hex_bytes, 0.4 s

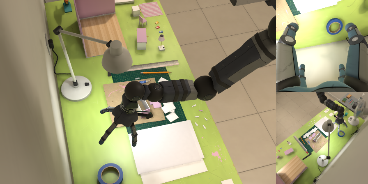R -74 1246 716, -25 97 -5, -66 -21 -72, 150, tips 0 -86 147, 86 0 147, 0 101 138, -101 0 138. Base. Camera 1499, 0 81 59, 100 0 0

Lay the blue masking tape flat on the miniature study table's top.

80D89E89073D794B73000800800800800800800800800800800800800800800800
